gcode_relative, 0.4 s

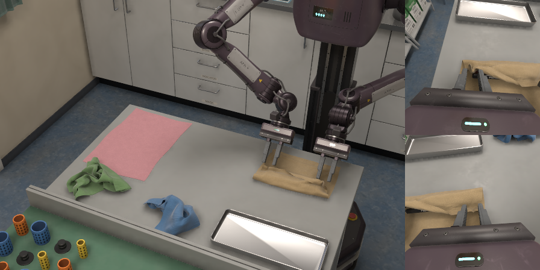R 392 -96 880, 70 0 -72, 0 -100 0, 26. L 403 95 885, 71 0 -71, -1 -100 0, 25. Base. Camera 1717 273 2069, -71 -33 -62, -42 91 -1

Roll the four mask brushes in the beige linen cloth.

T1 G91 G1 X-34.7 Y1.5 Z20.8 A0.1 B8.6 C0.1 S27.5
T2 G91 G1 X-39.4 Y3.0 Z17.3 A0.1 B8.8 C-0.1 S28.1
